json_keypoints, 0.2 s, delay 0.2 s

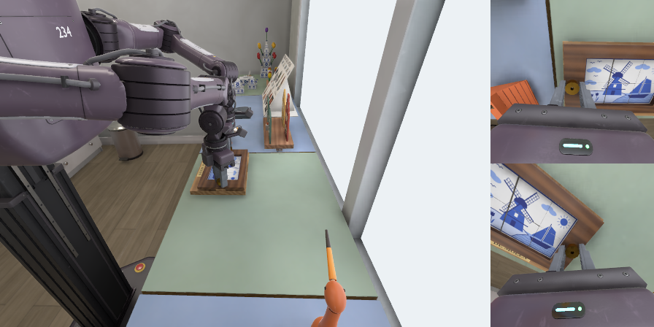R 369 152 45, 0 0 -100, 64 -77 0, 26. L 370 361 44, 0 0 -100, -8 -100 0, 26. Base. Camera 494 -423 482, -6 84 -54, 100 5 -4
{"right": {"points": [369.2, 151.9, 164.9, 354.4, 169.4, 44.9, 383.9, 133.9, 44.9]}, "left": {"points": [370.4, 361.9, 164.1, 368.4, 338.6, 44.2, 372.3, 384.3, 44.0]}, "base": [0.0, 0.0, 0.000]}

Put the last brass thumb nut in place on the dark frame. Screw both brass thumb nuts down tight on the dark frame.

{"right": {"points": [369.5, 150.5, 164.8, 370.9, 168.3, 44.8, 367.2, 132.7, 44.8]}, "left": {"points": [370.7, 362.1, 164.1, 366.7, 342.8, 44.2, 374.1, 379.8, 44.0]}, "base": [-0.2, 0.2, 0.000]}
